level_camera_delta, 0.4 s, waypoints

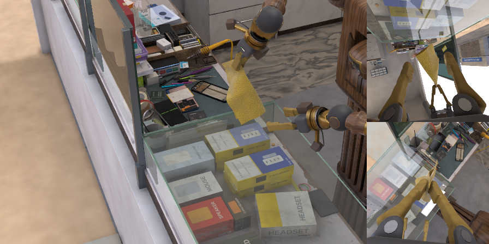R 115 959 1526, -36 86 35, 69 0 72, 2. L 231 1088 1421, -67 44 59, -65 2 -76, 70. Camera 1365, -3 61 79, 100 5 0

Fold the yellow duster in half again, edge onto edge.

R500500499504497504498 L498500501500504503500
